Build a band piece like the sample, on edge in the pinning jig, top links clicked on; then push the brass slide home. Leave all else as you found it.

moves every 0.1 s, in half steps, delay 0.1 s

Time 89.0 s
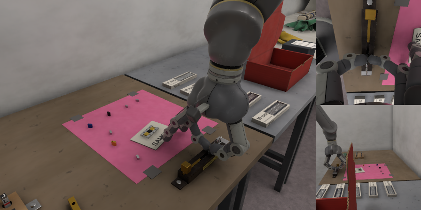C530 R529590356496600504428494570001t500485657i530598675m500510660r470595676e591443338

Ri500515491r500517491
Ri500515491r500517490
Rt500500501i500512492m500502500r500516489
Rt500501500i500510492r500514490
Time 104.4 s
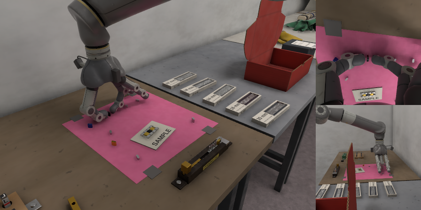C530 R466595402504600504563494578011t500482658i530625657m500516660r470625657e547498354

Rt500504500m500495500
Rt500504500m500495500
Rt500501498m500497498r500499501
Rt500505496i500495504m500489493r500494505
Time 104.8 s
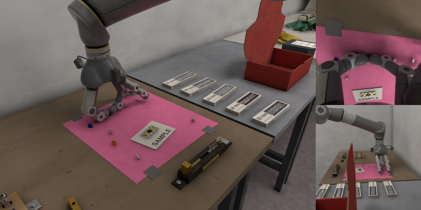C530 R466595402504600504563494578001t500487658i530625657m500511660r470625657e547498354

Rt500510492i500493506m500482487r500493506
Rt500512492i500493506m500481487r500492506
Rt500513493i500492506m500481488r500492506
R500496500t500512493i500492506r500492506
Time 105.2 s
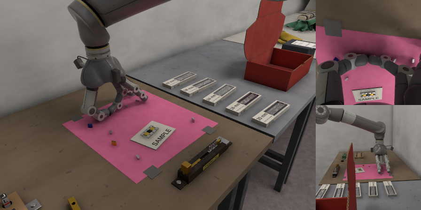C530 R466595402504600504563494578000t500487657i530619662m500509658r470618662e547498354

R500488500i500492506r500492505
R500476500i500492505r500492505
R501466498i500492505r500492505
R503462500i500493504r500492505
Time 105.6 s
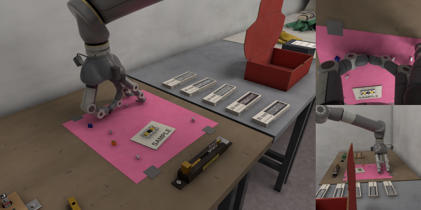C530 R466592402504600504563494577000t500488657i530609669m500510659r470608669e547497354

R502462501i500493504r500492505
R500470500r500493504
R500488500
Ri500497501r500498501
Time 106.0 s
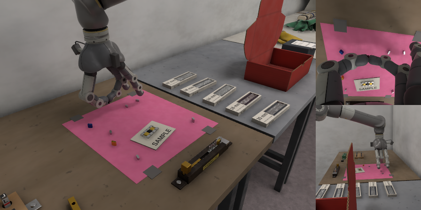C530 R466584402504600504563494577000t500488657i530601674m500510659r470599675e549493353

hold
hold
R505496497500498500500i500497501r500499500
R513494493500492500500
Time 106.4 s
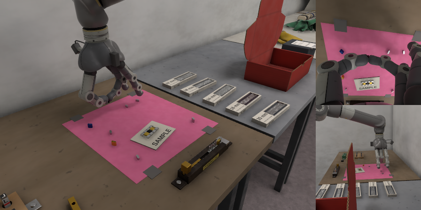C530 R466584402504600504563494578000t500488657i530598675m500510659r470597676e549493353

R532490479500480500500
R552490467500466500500r500499500
R570490456500456500500
R579492448500450500500
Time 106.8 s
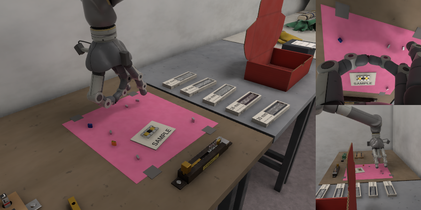C530 R473583398503600505550494586000t500488657i530595676m500510659r470596676e553482349

R586494446500446500500
R591496442498444499500
R594496442500444497500
R594498442500442497500
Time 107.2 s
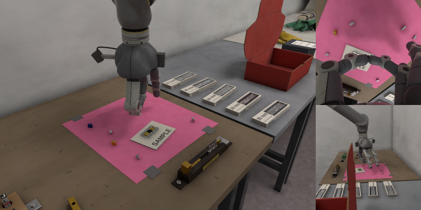C530 R492582385499600506511495599000t500488657i530595676m500510659r470595676e567461342

R593500441498442496500
R593502443498442496500
R592502445498444499500
R590502444498444499500
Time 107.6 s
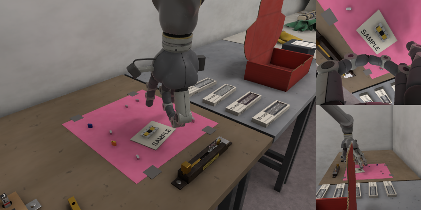C530 R512581372498600505466494594000t500488657i530595676m500510659r470595676e583448340

R581504449500450497500
R565508460498460496500
R541508474498474496500
R521506486498488499500
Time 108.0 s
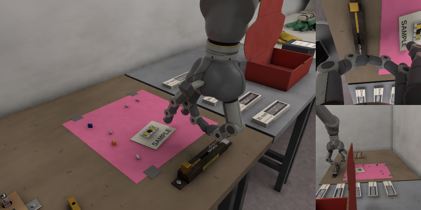C530 R530582361496600504433495574000t500488657i530595676m500510659r470595676e596440338

R509508495498496499500
R503510500
R499508502
R500502500500500500500
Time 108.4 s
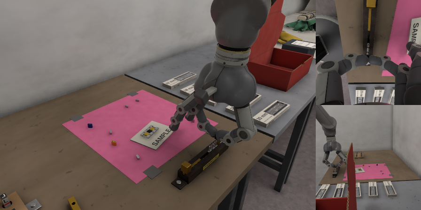C530 R533584360497600503428496570000t500488657i530595676m500510659r470595676e597440339

hold
R500500500
hold
R500504500
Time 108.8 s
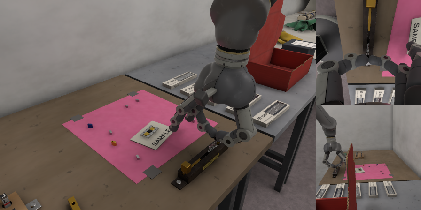C530 R533585360497600503428496570000t500488657i530595676m500510659r470595676e596440339

R500506500
R500508500
R500506500
R500504500
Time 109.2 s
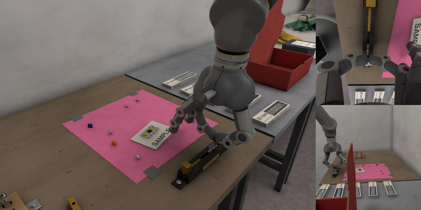C530 R533586360497600503428496570000t500488657i530595676m500510659r470595676e595441339

R500504500
hold
hold
R500500500
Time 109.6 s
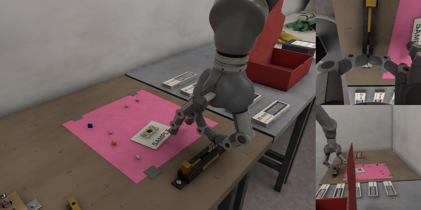C530 R533587360497600503428496570000t500488657i530595676m500510659r470595676e595441339

hold
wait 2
R498502499
R498506499
R500512500
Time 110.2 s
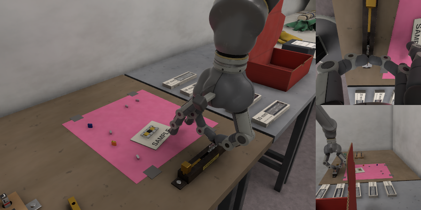C530 R533587359497600503428496570000t500488657i530595676m500510659r470595676e594441339

R503514500
R502512501
R500506500
hold
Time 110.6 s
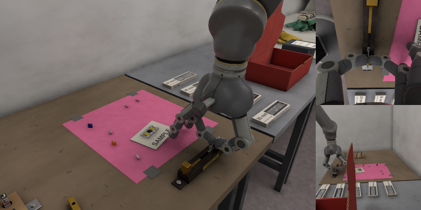C530 R533590359497600503428496570000t500488657i530595676m500510659r470595676e592442339

hold
R500500500
Rt500510494m500483490
Rt500504498m500492497
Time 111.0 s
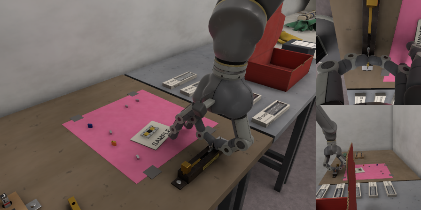C530 R533590359497600503428496570000t500488657i530595676m500510659r470595676e592442339

Rt500499500m500500501
Rt500498500m500502500
Rt500497499m500503499
Rt500496499m500504499
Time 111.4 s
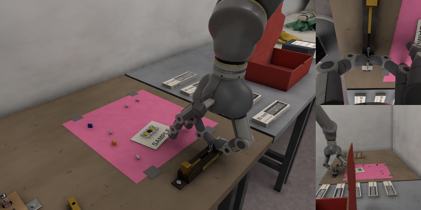C530 R533590359497600503428496570002t500486657i530595676m500511660r470595676e592442339

Rt500496500
Ri500508496m500503500r500509496
Rt500498501i500517491m500502501r500517491
Ri500517490r500517490
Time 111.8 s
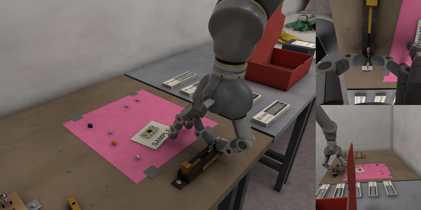C530 R533590359497600503428496570009t500482657i530597675m500515659r470597675e592442339

Ri500516489m500501501r500516489
Ri500514490r500514490
Ri500510492r500510492
Ri500506495r500506495
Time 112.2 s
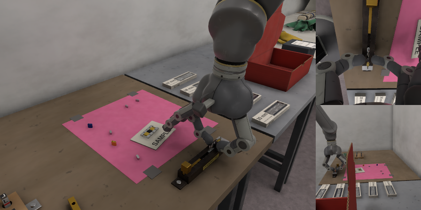C530 R533590359497600503428496570012t500481657i530619662m500516660r470618662e592442339

R500494500m500501500
R500486500
R500476500i500505496
R500472500
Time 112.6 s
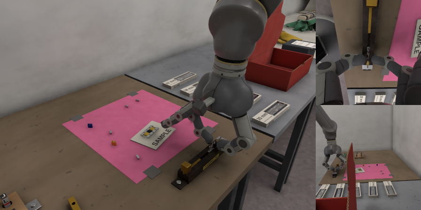C530 R533589359497600503428496570012t500481657i530621660m500517660r470624657e593442339

R496478502500502500500i500502498
R488486503500506500500
R469494504500516500500
R445496508500528500500
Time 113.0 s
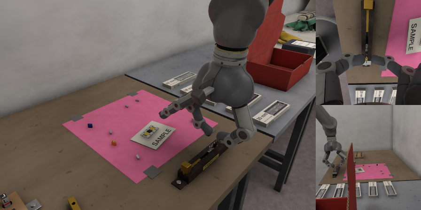C530 R532584360497600503430495571013t500481657i530624657m500517660r470624657e596440338

R423496513500542500500
R405498514500550500500
R398500516502552501500
R396504515502554501500
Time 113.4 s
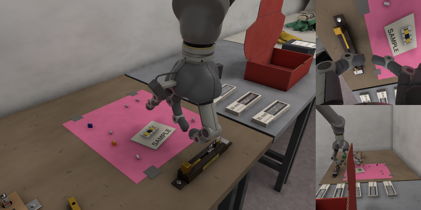C530 R515583362498600504454496589013t500481657i530624657m500517660r470624657e585446337

R396504515502554501500
R398506516502552501500
R405508514502550501500
R416510513502546501500
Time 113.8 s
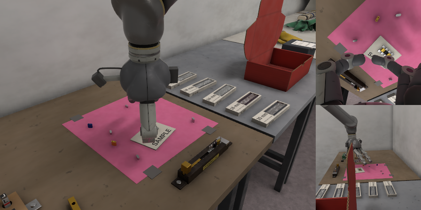C530 R492584366501600505495495600013t500481657i530624657m500517660r470624657e569459335

R431510509500534503500
R450510509500524503500
R471508508502514501500
R488506503502506501500
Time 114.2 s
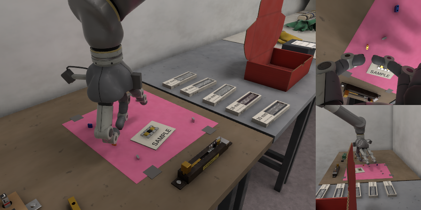C530 R477586368502600505523495597013t500481657i530624657m500517660r470624657e558471334

hold
hold
R499508502499508502500
R497520500500514500500
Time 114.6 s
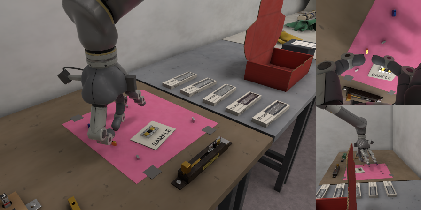C530 R475587368502600506526494596013t500481657i530624657m500517660r470624657e557473334

R500528500500510500500
R501528498500506500500
R502524501
R500518500
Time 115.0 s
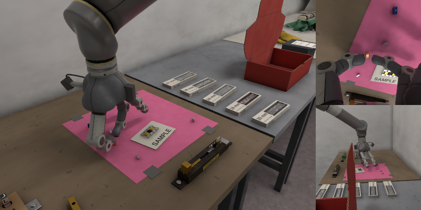C530 R475592368503600505534494594013t500481657i530624657m500517660r470624657e554476334

R498510499
R500504500
hold
hold
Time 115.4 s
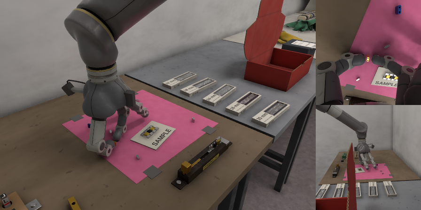C530 R475595368502600505534494594013t500481657i530624657m500517660r470624657e554478334

hold
Rt500505500m500495500
hold
Rm500495500
Rt500504500m500495500
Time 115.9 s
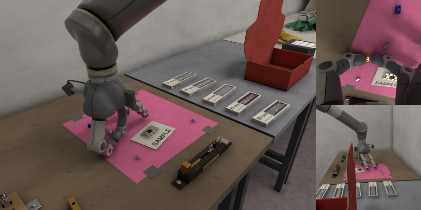C530 R475595368502600505534494594006t500484657i530624657m500514660r470624657e554477334

Rm500495500
Rt500500499m500497498
Rt500505496i500495504m500489493r500495504
Rt500510493i500493506m500482488r500493506
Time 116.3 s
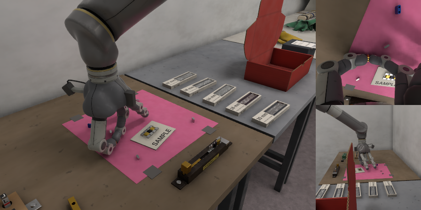C530 R475595368502600505534494594001t500486658i530624657m500511660r470624657e554477334

Rt500512492i500492506m500481487r500492506
Rt500513493i500492506m500481488r500492506
R500496500i500492506r500492506
R500488500i500492505r500492505
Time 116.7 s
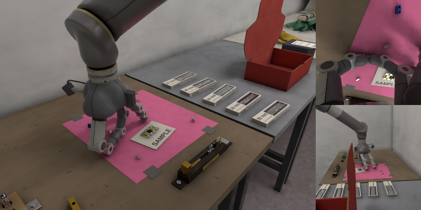C530 R475595368502600505534494594000t500487656i530616664m500509659r470616664e554477334

R500476500i500492505m500480487r500492505
R500466500i500492505r500492505
R500460500i500492505r500492505
R500462500i500492505r500492505
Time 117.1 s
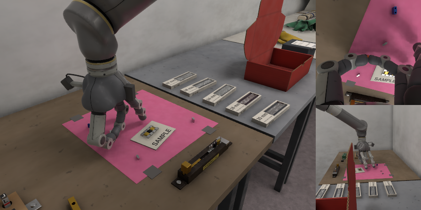C530 R475590368502600505534494594000t500487657i530606671m500509659r470606671e555475334

R500472500
hold
R500498500
hold
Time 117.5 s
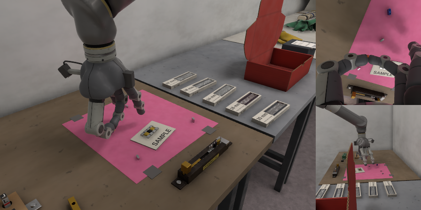C530 R475584368502600505534494594000t500487657i530598675m500509659r470598675e557473333

hold
R507496501500496500500
R517494498500490500500
R540490491499478502500
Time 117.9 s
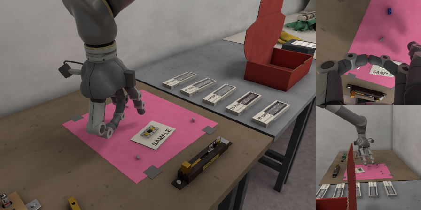C530 R476584368502600505532494595000t500487657i530598676m500509659r470598676e557472333

R564488487499464502500
R588488483500450500500
R605492481500440500500
R611494478498436499500
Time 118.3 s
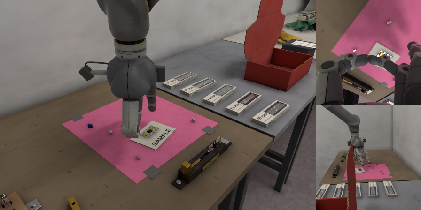C530 R492582365499600505500495600000t500487657i530598676m500509659r470598676e567460333

R610496480500436497500
R609500479500436497500
R609504479500438497500
R595506483498446499500
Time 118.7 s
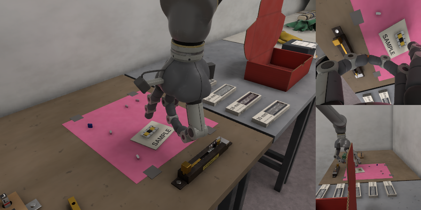C530 R516581360497600505452494587000t500487657i530598676m500509659r470598676e585446336

R574508487498456499500
R546508490500474497500
R522506495500488497500
R507510498
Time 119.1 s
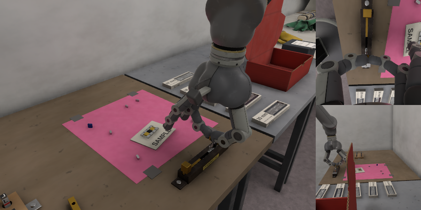C530 R530583357496600504429495570000t500487657i530598676m500509659r470598676e596440337

R502510501
R500506500
hold
R500500500
hold
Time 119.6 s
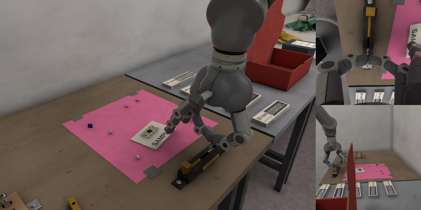C530 R531585357497600503429495570000t500487657i530598676m500509659r470598676e595441337

hold
R499504502
R499508502
R500508500
R500506500
R500504500
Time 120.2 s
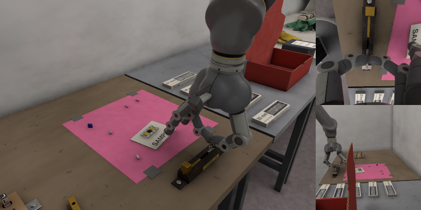C530 R531586357497600503429495570000t500487657i530598676m500509659r470598676e594441338

R500504500
hold
hold
hold
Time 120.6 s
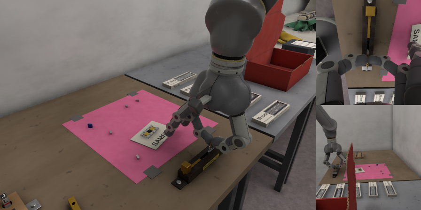C530 R531587357497600503429495570000t500487657i530598676m500509659r470598676e593441338

R500500500
R498502499
R498508499
R500514500
R500514500
R500510500
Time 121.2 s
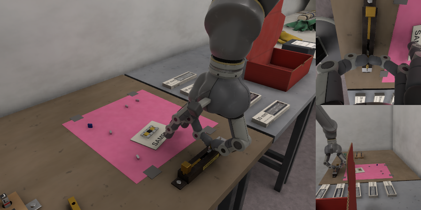C530 R530589357497600503429495570000t500487657i530598676m500509659r470598676e592442338

hold
R502502501
hold
hold
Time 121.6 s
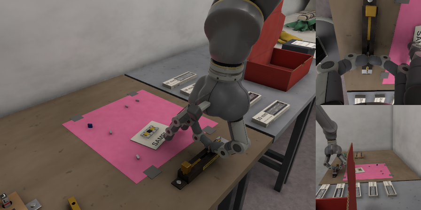C530 R530590357497600503429495570000t500487657i530598676m500509659r470598676e591443338

Rt500510494m500483490
Rt500504497m500492496
Rt500499500m500500501
Rt500498500m500502500
Rt500497500m500503500
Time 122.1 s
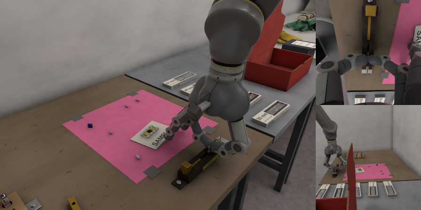C530 R530590357497600503429495570000t500487657i530598676m500510660r470598676e591443338

Rt500496500m500503499
Rt500495501i500511494m500505500r500511494
Rt500497501i500519488r500519488
Ri500518488r500518488
